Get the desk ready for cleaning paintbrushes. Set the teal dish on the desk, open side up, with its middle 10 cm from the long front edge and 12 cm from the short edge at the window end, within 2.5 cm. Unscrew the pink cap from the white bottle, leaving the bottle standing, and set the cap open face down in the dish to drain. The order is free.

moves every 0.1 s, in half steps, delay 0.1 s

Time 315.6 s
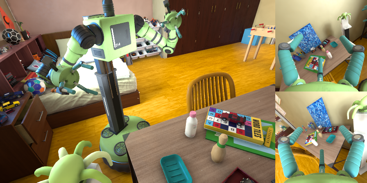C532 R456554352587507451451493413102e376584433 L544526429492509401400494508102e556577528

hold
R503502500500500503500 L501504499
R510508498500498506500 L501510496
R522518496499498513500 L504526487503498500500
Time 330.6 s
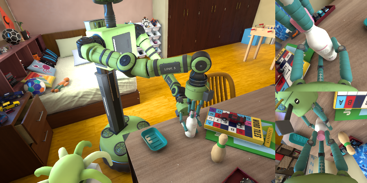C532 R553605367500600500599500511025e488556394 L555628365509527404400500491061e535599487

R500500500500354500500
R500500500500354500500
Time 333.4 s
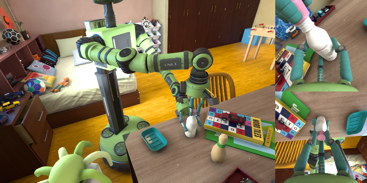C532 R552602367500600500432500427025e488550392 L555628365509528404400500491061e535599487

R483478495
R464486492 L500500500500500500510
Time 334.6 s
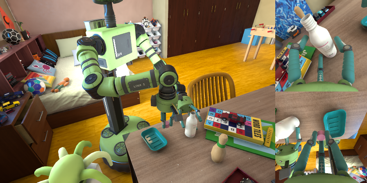C532 R521615362500600500432500427025e452567372 L555625369509528404400500491078e534603491

R437566489 L492478574
R457558494 L493480567
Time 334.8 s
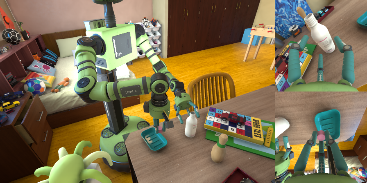C532 R514621360500600500432500427025e445569370 L555624375509528404400500491078e533606497

R476548497 L496484553
R489538498 L498490536
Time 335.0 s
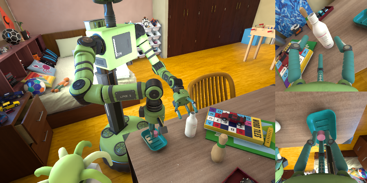C532 R510626360500600500432500427025e441571370 L554622381509528404400500491078e532608503

R496530499 L498494520
R499524499
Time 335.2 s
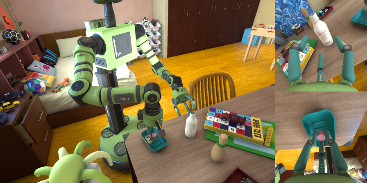C532 R508630360500600500432500427025e439572370 L554621384509528404400500491078e532610506

R500516500
R500510500
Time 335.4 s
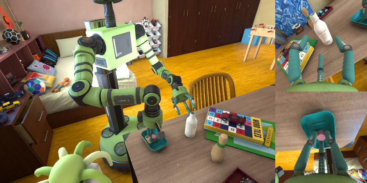C532 R508632360500600500432500427025e439573371 L554621385509528404400500491078e531610507

R500506500
hold
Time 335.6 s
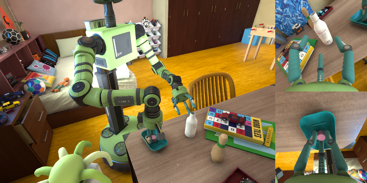C532 R508633360500600500432500427025e439573371 L554621385509528404400500491078e532610508

hold
R500502500500500500513
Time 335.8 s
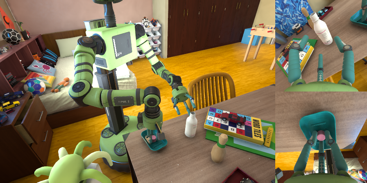C532 R508633360500600500432500427025e439573371 L554621385509528404400500491078e532610508

hold
hold
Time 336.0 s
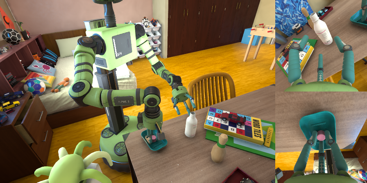C532 R508633360500600500432500427030e439573371 L554621385509528404400500491078e532610508

hold
R500498500
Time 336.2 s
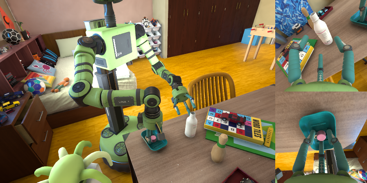C532 R508633360500600500432500427038e439574371 L554621385509528404400500491078e532610508

R500488500
R500474500
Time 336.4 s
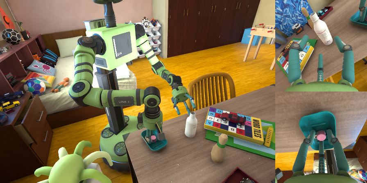C532 R508633360500600500432500427038e439574371 L554621385509528404400500491078e532610508

R501446499
R500422500
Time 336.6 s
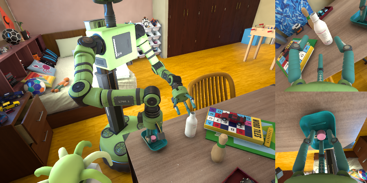C532 R508632360500600500432500427038e439573371 L554621385509528404400500491078e532610508

R500404500
R500402500
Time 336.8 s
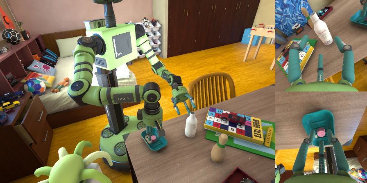C532 R508627359500600500432500427038e439571370 L554621385509528404400500491078e532610508

R500416500
R500440500
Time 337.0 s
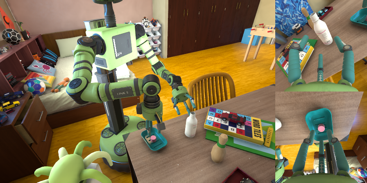C532 R508619360500600500432500427038e439568369 L554621385509528404400500491078e532610508

R500466500
hold
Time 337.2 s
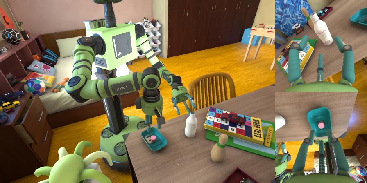C532 R508613360500600500432500427038e440566368 L554621385509528404400500491078e532610508

hold
hold
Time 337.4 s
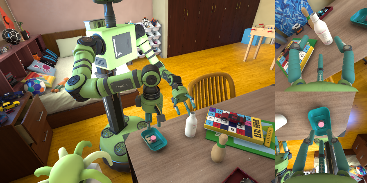C532 R508611360500600500432500427038e440565368 L554621385509528404400500491078e532610508

R500500500
hold
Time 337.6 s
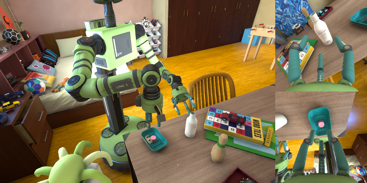C532 R508611360500600500432500427038e440565368 L554621385509528404400500491078e532610508

hold
hold
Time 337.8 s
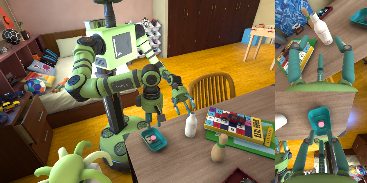C532 R508611360500600500432500427038e440565368 L554621385509528404400500491078e532610508

hold
hold
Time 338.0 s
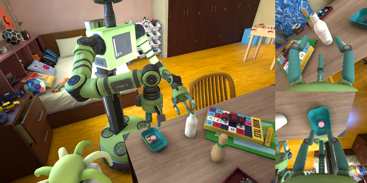C532 R508611360500600500432500427038e440565368 L554621385509528404400500491078e532610508

hold
hold
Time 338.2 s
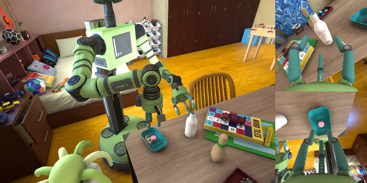C532 R508611360500600500432500427038e440565368 L554621385509528404400500491078e532610508

hold
hold
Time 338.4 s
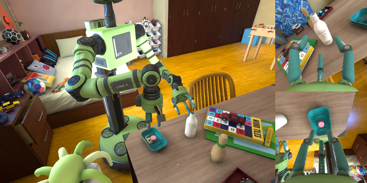C532 R508611360500600500432500427038e440565368 L554621385509528404400500491078e532610508

hold
hold
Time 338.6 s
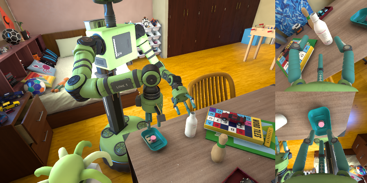C532 R508611360500600500432500427038e440565368 L554621385509528404400500491078e532610508

hold
hold
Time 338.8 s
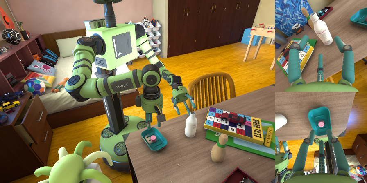C532 R508611360500600500432500427038e440565368 L554621385509528404400500491078e532610508

done
